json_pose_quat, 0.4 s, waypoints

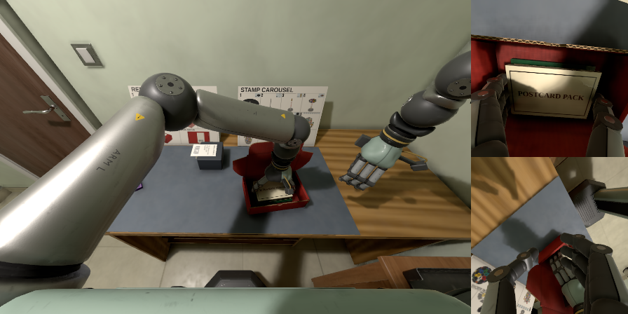R 419 -367 204, -3 14 -99, -85 53 10, 35, tips 0 -27 145, 23 26 147, 0 26 147, -23 26 147. L 462 -153 58, 0 -2 -100, -15 99 -2, 126, tips 0 79 143, 23 -72 147, 0 -72 146, -23 -72 146. Base. Head 0 48. Camera 134 -3 610, 67 0 -75, 0 -100 0
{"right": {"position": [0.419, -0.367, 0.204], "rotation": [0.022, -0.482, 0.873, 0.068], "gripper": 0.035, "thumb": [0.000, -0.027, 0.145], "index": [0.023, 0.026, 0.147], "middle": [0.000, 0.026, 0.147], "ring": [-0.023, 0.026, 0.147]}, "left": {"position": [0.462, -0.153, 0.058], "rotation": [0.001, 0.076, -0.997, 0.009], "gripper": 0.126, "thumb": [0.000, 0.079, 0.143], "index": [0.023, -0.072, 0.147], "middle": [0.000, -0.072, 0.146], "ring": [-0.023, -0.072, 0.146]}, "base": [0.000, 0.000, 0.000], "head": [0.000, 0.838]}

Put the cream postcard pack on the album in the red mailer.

{"right": {"position": [0.419, -0.369, 0.204], "rotation": [0.023, -0.482, 0.873, 0.068], "gripper": 0.036, "thumb": [0.000, -0.028, 0.145], "index": [0.023, 0.026, 0.146], "middle": [0.000, 0.026, 0.146], "ring": [-0.023, 0.026, 0.146]}, "left": {"position": [0.462, -0.153, 0.036], "rotation": [-0.003, 0.075, -0.997, 0.009], "gripper": 0.119, "thumb": [0.000, 0.062, 0.149], "index": [0.023, -0.064, 0.149], "middle": [0.000, -0.061, 0.149], "ring": [-0.023, -0.064, 0.149]}, "base": [0.000, 0.001, 0.000], "head": [-0.009, 0.840]}
